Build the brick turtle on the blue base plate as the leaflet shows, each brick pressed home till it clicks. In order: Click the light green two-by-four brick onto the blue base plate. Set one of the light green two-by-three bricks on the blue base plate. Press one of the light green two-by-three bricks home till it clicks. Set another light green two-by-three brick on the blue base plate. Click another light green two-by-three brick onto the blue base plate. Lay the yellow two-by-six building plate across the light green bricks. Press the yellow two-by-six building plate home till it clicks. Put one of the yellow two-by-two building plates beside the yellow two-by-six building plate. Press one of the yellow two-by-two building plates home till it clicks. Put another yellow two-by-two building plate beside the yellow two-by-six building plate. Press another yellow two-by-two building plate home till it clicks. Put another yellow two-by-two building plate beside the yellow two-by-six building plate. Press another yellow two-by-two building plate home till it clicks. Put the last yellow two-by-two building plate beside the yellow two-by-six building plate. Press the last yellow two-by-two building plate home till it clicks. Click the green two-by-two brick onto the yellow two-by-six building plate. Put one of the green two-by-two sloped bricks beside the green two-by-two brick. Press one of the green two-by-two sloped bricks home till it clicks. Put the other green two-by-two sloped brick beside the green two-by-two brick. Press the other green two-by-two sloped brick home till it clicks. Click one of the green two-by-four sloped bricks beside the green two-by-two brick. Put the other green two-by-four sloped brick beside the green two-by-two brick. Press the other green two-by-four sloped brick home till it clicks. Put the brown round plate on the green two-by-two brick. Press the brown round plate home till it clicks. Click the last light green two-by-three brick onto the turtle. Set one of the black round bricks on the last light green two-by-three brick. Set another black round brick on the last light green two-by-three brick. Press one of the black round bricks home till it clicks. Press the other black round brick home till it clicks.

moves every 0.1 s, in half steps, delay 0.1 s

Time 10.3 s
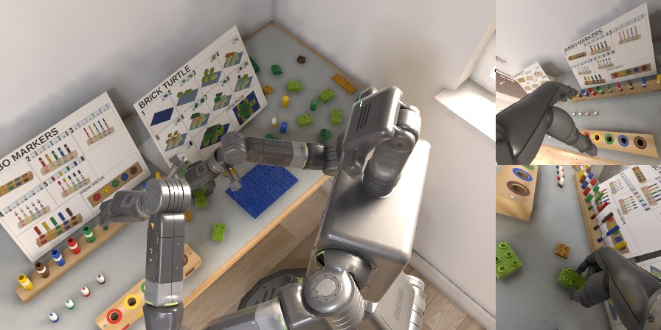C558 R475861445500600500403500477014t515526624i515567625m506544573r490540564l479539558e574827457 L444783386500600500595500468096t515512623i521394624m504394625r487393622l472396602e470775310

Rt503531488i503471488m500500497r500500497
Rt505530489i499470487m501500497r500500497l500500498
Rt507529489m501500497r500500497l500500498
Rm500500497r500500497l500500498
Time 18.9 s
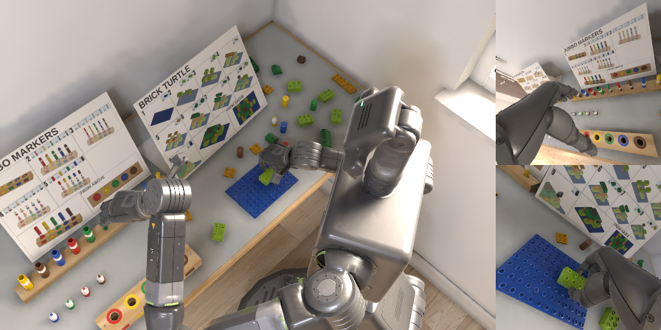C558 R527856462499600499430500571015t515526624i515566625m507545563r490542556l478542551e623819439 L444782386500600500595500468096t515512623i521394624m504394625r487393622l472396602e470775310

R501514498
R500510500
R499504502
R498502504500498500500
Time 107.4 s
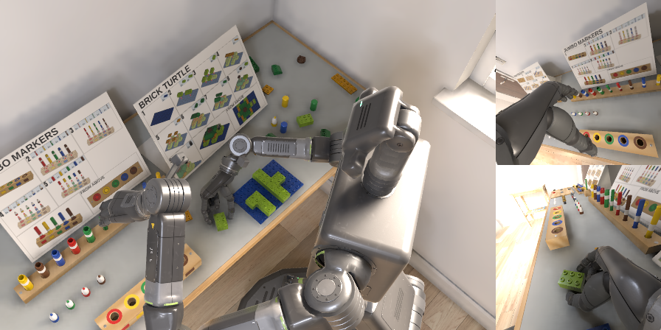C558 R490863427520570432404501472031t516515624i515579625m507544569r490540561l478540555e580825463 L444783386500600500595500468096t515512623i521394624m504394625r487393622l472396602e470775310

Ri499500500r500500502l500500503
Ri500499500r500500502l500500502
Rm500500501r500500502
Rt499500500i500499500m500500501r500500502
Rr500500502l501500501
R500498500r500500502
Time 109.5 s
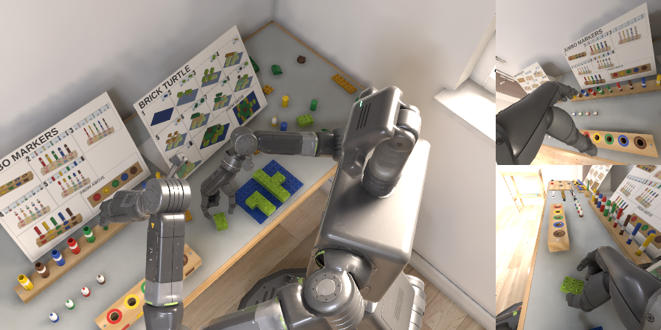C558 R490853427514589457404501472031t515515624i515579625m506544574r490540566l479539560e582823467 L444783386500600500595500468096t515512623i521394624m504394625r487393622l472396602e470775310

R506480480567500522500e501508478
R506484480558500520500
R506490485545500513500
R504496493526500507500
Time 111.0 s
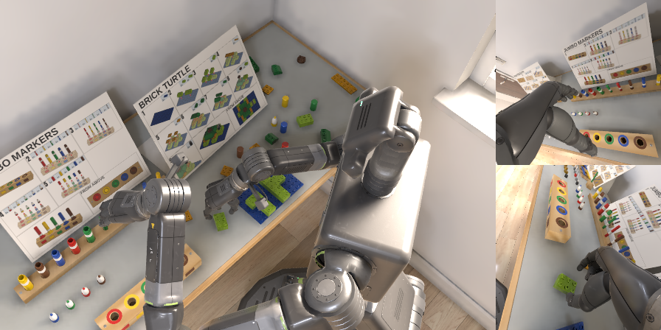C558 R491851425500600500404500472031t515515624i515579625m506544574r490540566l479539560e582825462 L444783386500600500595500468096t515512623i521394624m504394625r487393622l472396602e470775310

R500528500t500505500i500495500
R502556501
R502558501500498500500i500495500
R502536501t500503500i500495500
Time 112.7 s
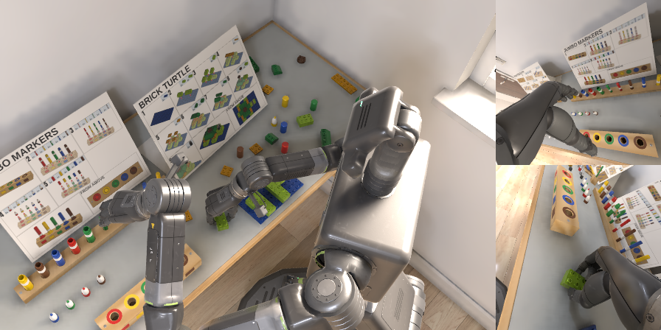C558 R491862425500600500404500471015t515525624i515565625m506544570r490540561l479539555e585826461 L444783386500600500595500468096t515512623i521394624m504394625r487393622l472396602e470775310

hold
Rt502522493m500500497r500501497l500500498
hold
Rm500500497l500501498
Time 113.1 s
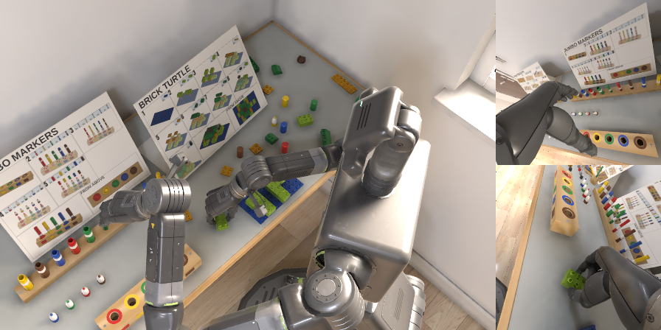C558 R491861425500600500404500471015t515525624i515566625m506544566r491540558l479539553e585826461 L444783386500600500595500468096t515512623i521394624m504394625r487393622l472396602e470775310

R500490500
R500474500i504478492m500501498r499501499
R509458509500494500500
R523450528501482498500m500501499l500501499
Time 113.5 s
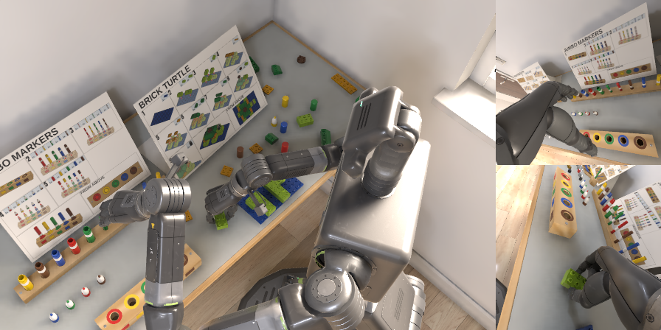C558 R491857425500600499405500470015t515525624i516566625m506545564r490541557l479540552e584825463 L444783386500600500595500468096t515512623i521394624m504394625r487393622l472396602e470775310

R540454553501468498500r500501499
R553466574500458500500
R561482585498454499500
R562494583499454497500
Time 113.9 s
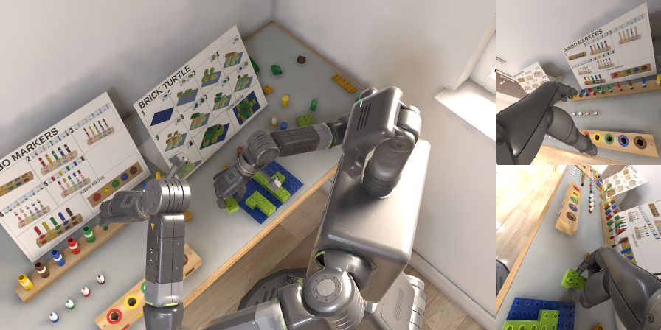C558 R499850436500600500414500450015t515525624i516566625m506545563r490542556l478541551e588818476 L444783386500600500595500468096t515512623i521394624m504394625r487393622l472396602e470775310

R554504569499462497500
R543510555501470498500e534448547
R527510535500480500500
R514504516
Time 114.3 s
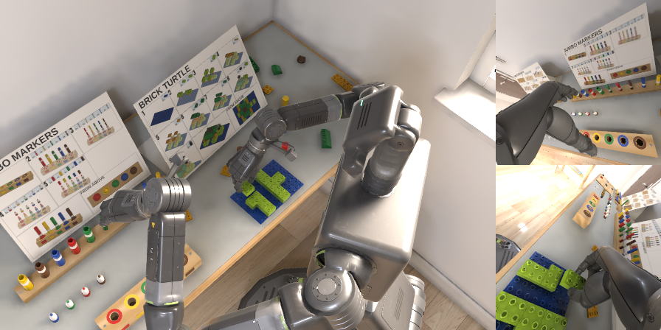C558 R509852450501600501430501429015t515525624i516566625m506545563r490542556l478541551e597803493 L444783386500600500595500468096t515512623i521394624m504394625r487393622l472396602e470775310

hold
R501498498
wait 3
R501500498
R502500496
hold
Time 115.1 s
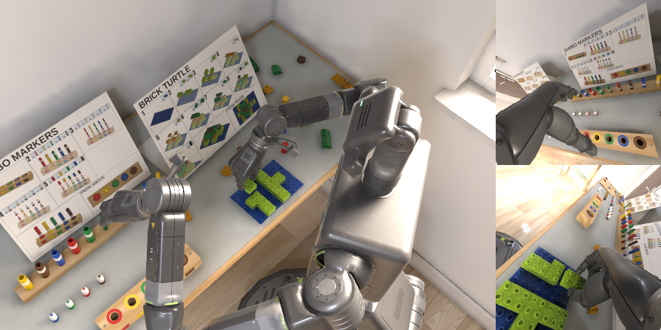C558 R510852450501600500430501428015t515525624i516566625m506545563r490542556l478541551e597802493 L444783386500600500595500468096t515512623i521394624m504394625r487393622l472396602e470775310

R501500498500498500500
hold
hold
R500516500500504500500
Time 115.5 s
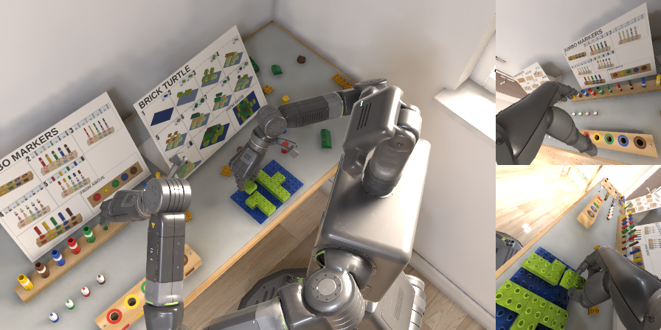C558 R510852450501600500431501428015t515525624i516566625m506545563r490542556l478541551e597802493 L444783386500600500595500468096t515512623i521394624m504394625r487393622l472396602e470775310

R498534499499506502500
R501534498499506502500
R502518496
R502510496
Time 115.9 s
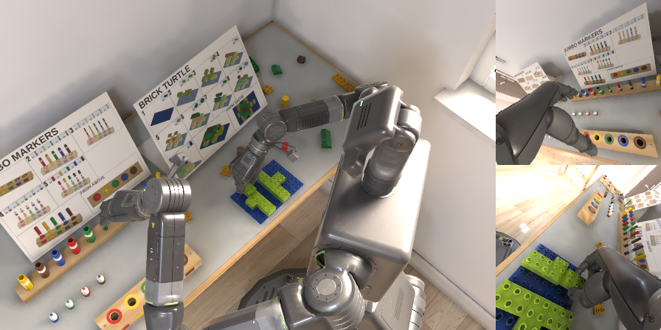C558 R510858450500600500429500430015t515525624i516566625m506545563r490542556l478541551e599804491 L444783386500600500595500468096t515512623i521394624m504394625r487393622l472396602e470775310

R502506496
R503504499502496501500
R504502502
R502502501500502500500
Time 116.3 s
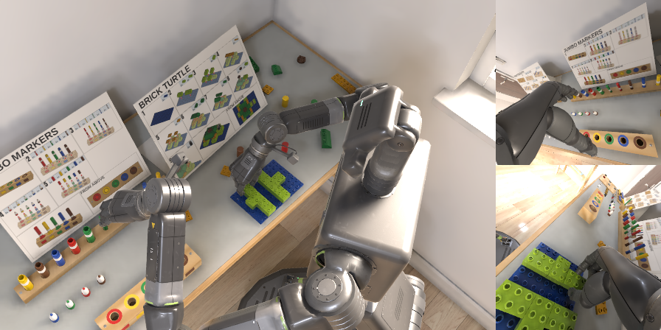C558 R510859450500600501429500429015t515525624i516566625m506545563r490542556l478541551e599804491 L444783386500600500595500468096t515512623i521394624m504394625r487393622l472396602e470775310

R499502497500508500500
R497502496501502498500
R497502496501494498500
R499502497
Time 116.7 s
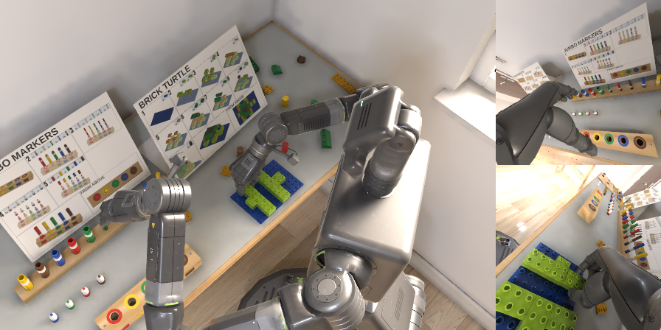C558 R510859450500600501428501430015t515525624i516565625m506545563r490542556l478541551e598805491 L444782386500600500595500468096t515512623i521394624m504394625r487393622l472396602e470775310

R502504501500500500500i503480493r500501500
R502512501
R502520501500502500500
R503526499
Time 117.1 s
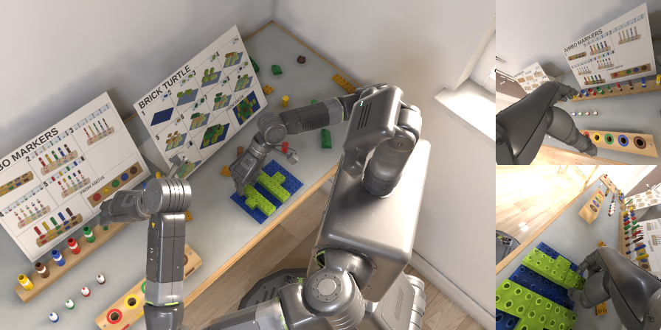C558 R510859450500600501429500430015t515525624i516565625m506545563r490543556l478541551e599805491 L444782386500600500595500468096t515512623i521394624m504394625r487393622l472396602e470775310

R503528499
R504526502
R504522502
R504510502499502497500
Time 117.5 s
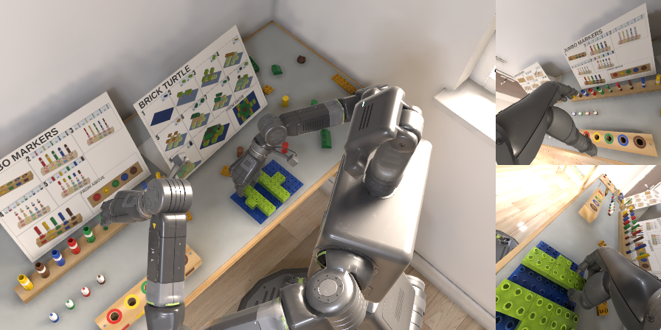C558 R510860450499600501429500430016t515524624i516564624m506545563r490543556l478541551e599805490 L445782386500600500595500468096t515512623i521394624m504394625r487393622l472396602e470775310

R501500503499504497500
R501498503
Ri502479493
hold
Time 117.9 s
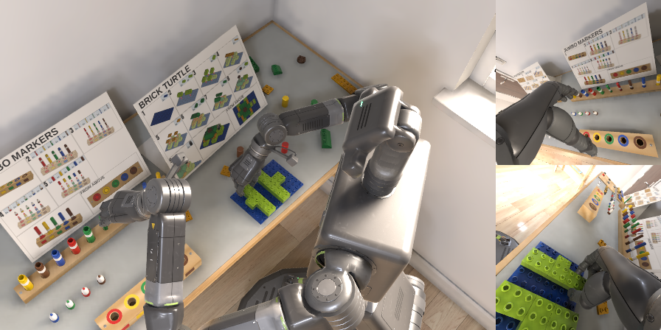C558 R510860450500600500427500431016t515524624i516565625m506545563r490543556l478541551e599805491 L444783386500600500595500468096t515512623i521394624m504394625r487393622l472396602e470775310

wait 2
R500498500t502512498i502489497
Rt500499500i500499500
Ri500501500
Rt500499500i500502500
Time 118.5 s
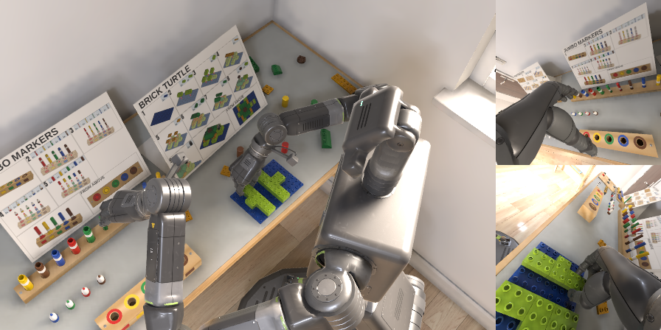C558 R510860450500600500427500431018t514522624i515566625m506545563r490543556l478541551e599805491 L444783386500600500595500468096t515512623i521394624m504394625r487393622l472396602e470775310

Rt500499500i500502500
R500498500t500498500i500502500
Rt501496500i500506500m500499504r500499502l500500502
Rt501497500m500500506r500498506l500499503
Rt501499500i500505500m500500506r500499505l501498506
Rm500500506r500499503l500499504
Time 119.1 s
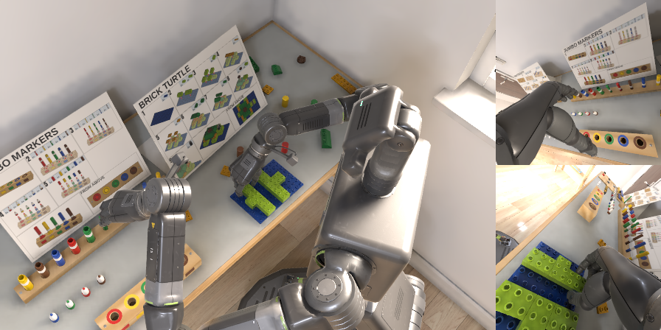C558 R510860450500600500427501431025t515519624i515573625m506545567r490541560l478541553e599805491 L444783386500600500595500468096t515512623i521394624m504394625r487393622l472396602e470775310

R501494498m500499505r500500502l500500503
R501474498m500499504r500500502l500500502
R500456500m500500502r500500502
R500462500m500500501r500500502l500500502
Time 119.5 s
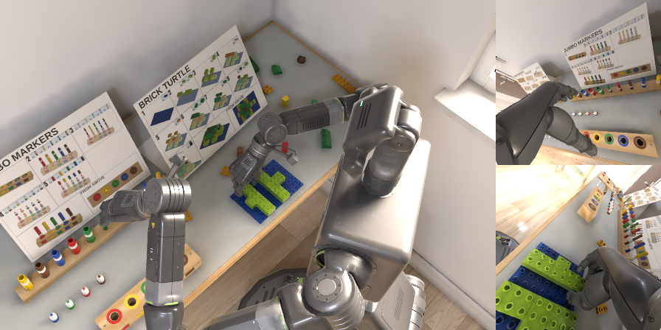C558 R510857450500600500427500431025t515519624i515574625m506544573r490541563l478540557e599803492 L444783386500600500595500468096t515512623i521394624m504394625r487393622l472396602e470775310

Rr500500502
Rl501500501
Rr500499501
Rr500499501
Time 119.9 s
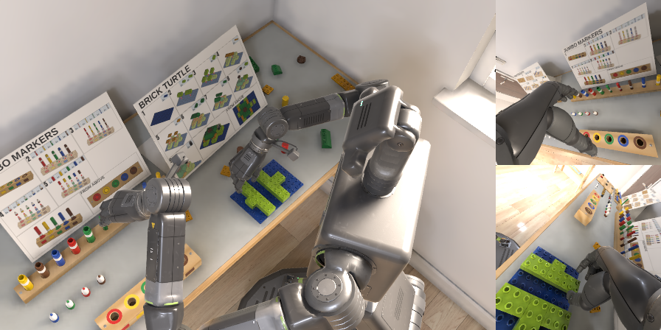C558 R510853450500600500427501431025t515519624i515574625m506544574r490540566l479540559e599803493 L444783386500600500595500468096t515512623i521394624m504394625r487393622l472396602e470775310

Rt500499501i500502501
Rt500493502i500509502
Rt500482501i500520501
Rt500474499i500523499
Rt500476497i500522497
hold
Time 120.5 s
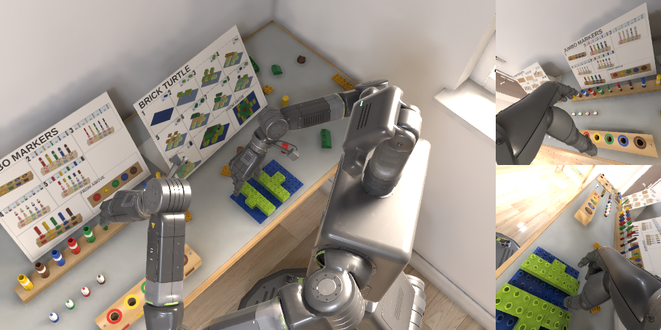C558 R510853450500600500427501431057t515498625i515597626m506544574r490540566l479540559e599803493 L444783386500600500595500468096t515512623i521394624m504394625r487393622l472396602e470775310

hold
hold
hold
R514494516500516500500t500507502i500493502
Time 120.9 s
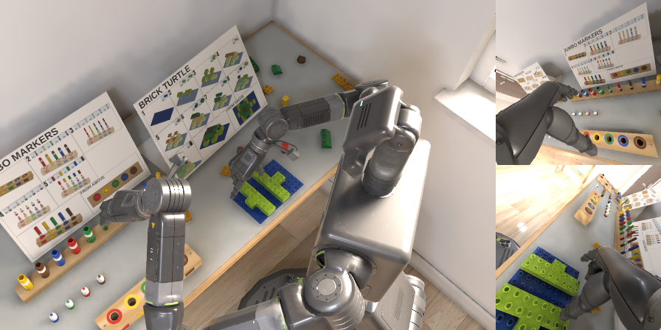C558 R510853450500600500427501431071t515488623i515606624m506544574r490540566l479540559e599803493 L444783386500600500595500468096t515512623i521394624m504394625r487393622l472396602e470775310

R529492536500532500500t500510502i500490502
R547488557500550500500t500509501i500491501e581462500
R556488569500560500500i500495500e597460488
R564488580500570500500t500499500i500499500l500499500e606462471
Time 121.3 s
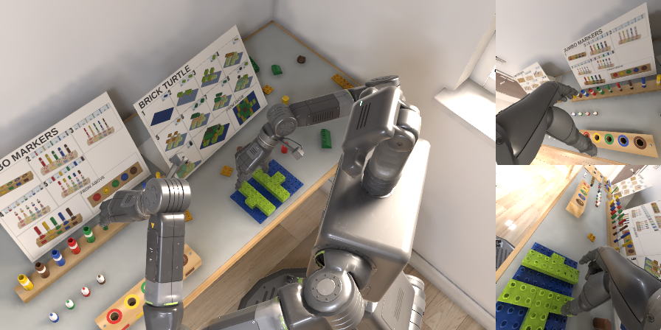C558 R516852459501600500413500452057t515498625i515596625m506544574r490540566l479540559e613796493 L444783386500600500595500468096t515512623i521394624m504394625r487393622l472396602e470775310

R568490584500576500500t500506501i500493501m500500499r500500499e607474448
R569492587502578501500t500502500i500499500m500500501r500500501e601490425
R570494590503578499500e589508407
R570494590501578498500m500500501r500500501e571520397
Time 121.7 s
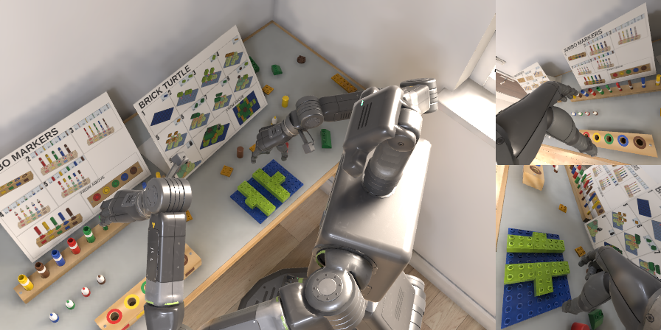C558 R530850476500600499400500501052t515501625i515592626m506544574r490540566l479539559e633793480 L444782386500600500595500468096t515512623i521394624m504394625r487393622l472396602e470775310

R572496591501580498500
R572496591501580498500
R570498590501578498500
R568500589501578498500
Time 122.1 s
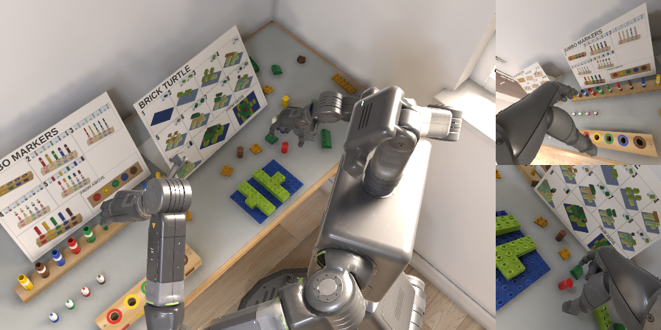C558 R544849494500600499415500553054t515500624i515594625m506544575r490540566l479539559e641798460 L444782386500600500595500468096t515512623i521394624m504394625r487393622l472396602e470775310

R566500588501578498500
R566502588501578498500
R566502588501578498500
R568504589501580498500
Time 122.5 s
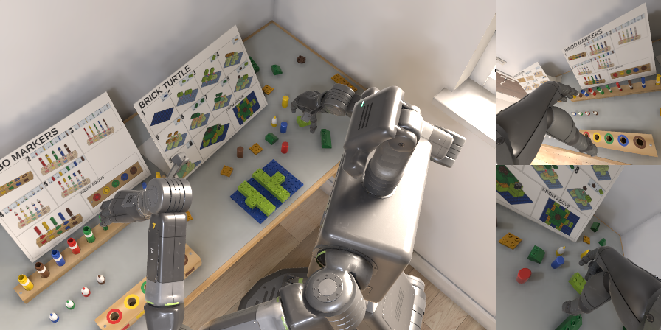C558 R558849512500600500454500589054t515500624i515594625m506544575r490540566l479539559e637807450 L444782386500600500595500468096t515512623i521394624m504394625r487393622l472396602e470775310

R568504589500580500500e448544499
R568506589500578500500e444538515
R567508590500578500500e439536529
R566510588501578498500e432532538
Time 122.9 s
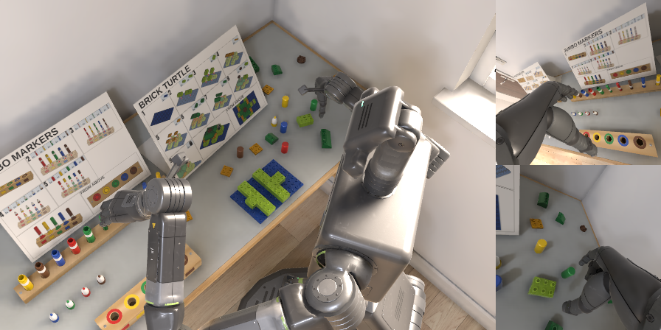C558 R573850530499600500506500600054t515500624i515594625m506544575r490540566l479539559e626815452 L444782386500600500595500468096t515512623i521394624m504394625r487393622l472396602e470775310

R565510587499578497500e431524549
R562510583499576497500e430516558
R555512575500568500500e436508561
R546514563500558500500e446502555
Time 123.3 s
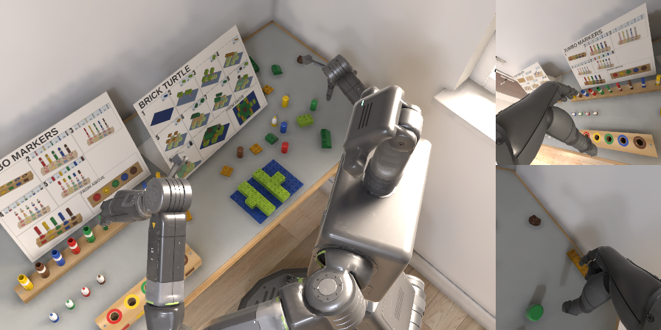C558 R586852548500600500556500583054t515500624i515594625m506544575r490540566l479539559e614818462 L444782386500600500595500468096t515512623i521394624m504394625r487393622l472396602e470775310

R534512547500546500500
R516506525499526497500
hold
R498498499
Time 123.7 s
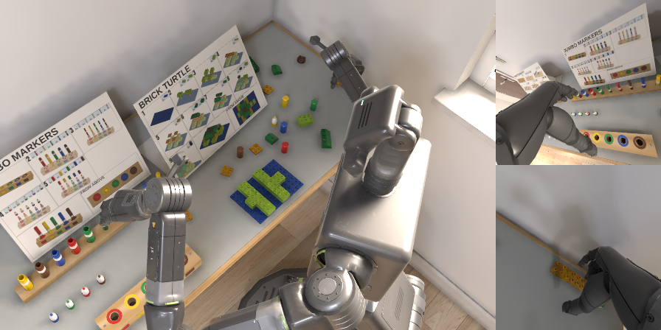C558 R592854556500600500576500565054t515500624i515594625m506544575r490540566l479539559e608818469 L444782386500600500595500468096t515512623i521394624m504394625r487393622l472396602e470775310

hold
hold
hold
hold
R496496500
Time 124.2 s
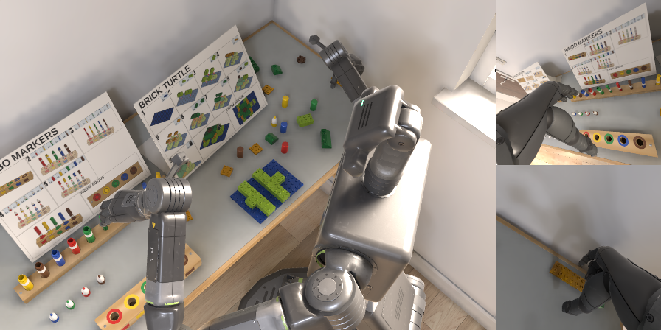C558 R592854556500600500576500566054t515500624i515594625m506544575r490540566l479539559e608818469 L444782386500600500595500468096t515512623i521394624m504394625r487393622l472396602e470775310

hold
hold
hold
R499516497
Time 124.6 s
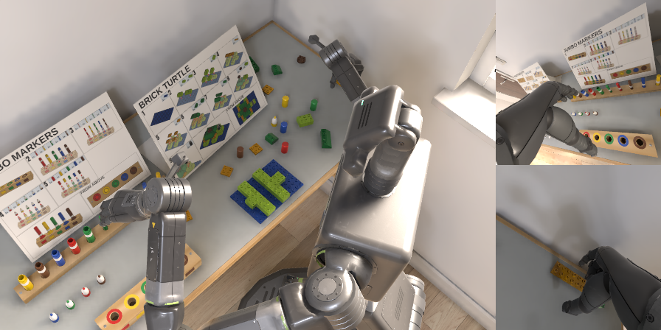C558 R592854556500600500575500566054t515500624i515594625m506544575r490540566l479539559e608818469 L444782386500600500595500468096t515512623i521394624m504394625r487393622l472396602e470775310

R498532499500502500500
R498538499
R500530500
R499520497
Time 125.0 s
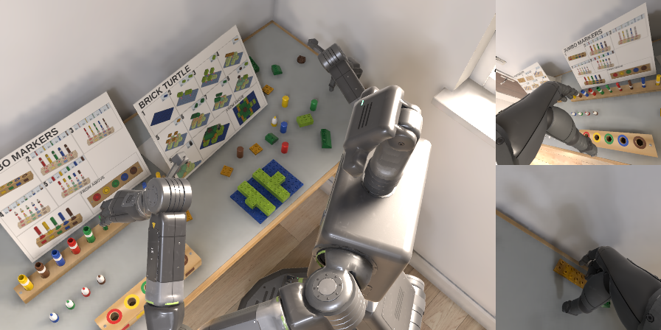C558 R592860556500600500576500565054t515500624i515594625m506544575r490540566l479539559e606819468 L444783386500600500595500468096t515512623i521394624m504394625r487393622l472396602e470775310

R497510496
R494502494
R490500490
R483498484
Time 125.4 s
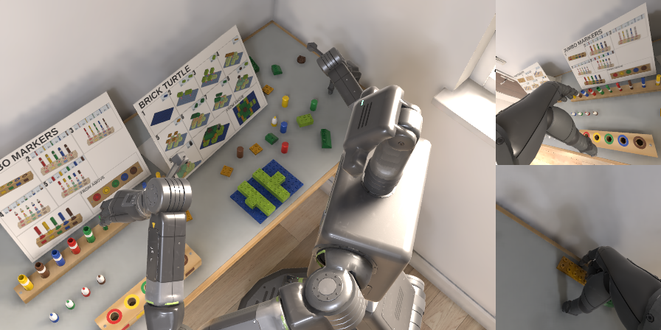C558 R591863556500600500576500565054t515500624i515594625m506544575r490540566l479539559e605819467 L444782386500600500595500468096t515512623i521394624m504394625r487393622l472396602e470775310

R479496480
R476496481
R480498482
R486498488
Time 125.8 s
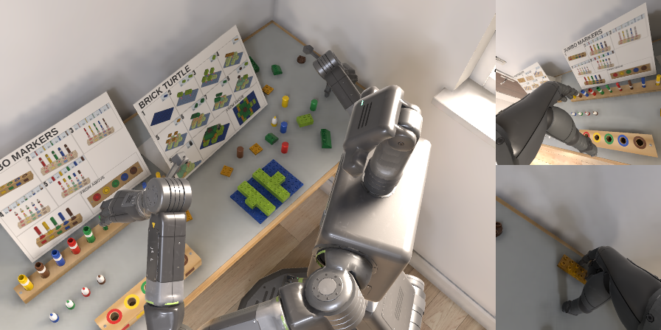C558 R587863552500600500576500565054t515500624i515594625m506544575r490540566l479539559e604821465 L444783386500600500595500468096t515512623i521394624m504394625r487393622l472396602e470775310

hold
hold
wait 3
R501496498
hold
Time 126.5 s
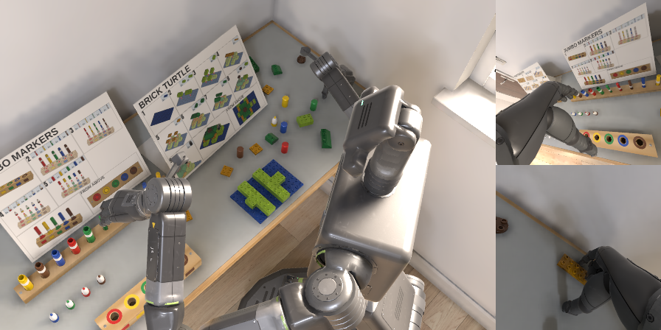C558 R586863551500600500576500565054t515500624i515594625m506544575r490540566l479539559e604821465 L444782386500600500595500468096t515512623i521394624m504394625r487393622l472396602e470775310

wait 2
R503490499t500504499i500494497
R505482503t500508495i500488488
R509482505t500511488i501487483
R509488505t501512484i501489486
